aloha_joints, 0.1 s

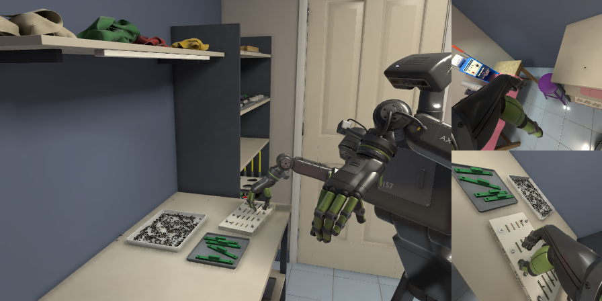R joints -44 27 64 118 58 -70 -7, 195 -570 71, 0 0 -100, 91 -41 0, 28, tips 15 25 124, 23 68 125, 6 69 125, -10 40 66, -21 39 59. L joints 102 40 -73 109 72 -96 66, 488 133 362, 0 0 -100, -100 0 0, 96, tips 15 12 123, 21 -106 124, 4 -106 125, -13 -107 122, -28 -104 102. Torso joints 459. Base. Camera 970 567 662, -46 -85 -24, -88 48 -1
[1.774, 0.695, -1.276, 1.911, 1.254, -1.682, 1.148, 1.00, 0.015, 0.012, 0.123, 0.021, -0.106, 0.124, 0.004, -0.106, 0.125, -0.013, -0.107, 0.122, -0.028, -0.104, 0.102, -0.764, 0.478, 1.113, 2.054, 1.007, -1.222, -0.120, 0.29, 0.015, 0.025, 0.124, 0.023, 0.068, 0.125, 0.006, 0.069, 0.125, -0.010, 0.040, 0.066, -0.021, 0.039, 0.059, 0.459, 0.000, 0.000, 0.000]

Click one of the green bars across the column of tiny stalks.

[1.774, 0.695, -1.276, 1.911, 1.254, -1.682, 1.148, 1.00, 0.015, 0.012, 0.123, 0.021, -0.106, 0.124, 0.004, -0.106, 0.125, -0.013, -0.107, 0.122, -0.028, -0.104, 0.102, -0.696, 0.577, 0.999, 2.034, 1.016, -1.217, -0.137, 0.23, 0.015, 0.028, 0.124, 0.023, 0.064, 0.125, 0.007, 0.064, 0.125, -0.011, 0.040, 0.066, -0.021, 0.039, 0.060, 0.459, 0.000, 0.000, 0.000]
